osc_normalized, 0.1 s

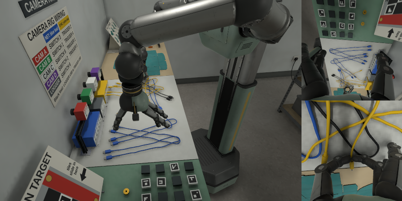R 374 -513 3, 12 -11 -99, 97 -19 14, 0, tips 0 -10 129, 23 90 139, 0 8 131, -23 90 139. L 645 279 335, 1 0 -100, 94 -33 1, 126, tips 0 76 145, 23 -102 129, 0 -74 147, -23 -102 129. Base. Camera 748 715 791, -27 -74 -62, -92 38 -5

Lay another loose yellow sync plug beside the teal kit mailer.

[0.000, 0.000, 0.000, 0.000, 0.000, 0.000, 0.81, 0.000, -0.021, 0.007, 0.000, 0.021, -0.022, 0.000, 0.025, 0.006, 0.000, 0.020, -0.016, 0.000, 0.000, 0.000, 0.000, 0.000, 0.000, -1.00, 0.000, 0.000, 0.000, 0.000, 0.000, 0.000, 0.000, 0.000, 0.000, 0.000, 0.000, 0.000, 0.000, 0.000, 0.000]
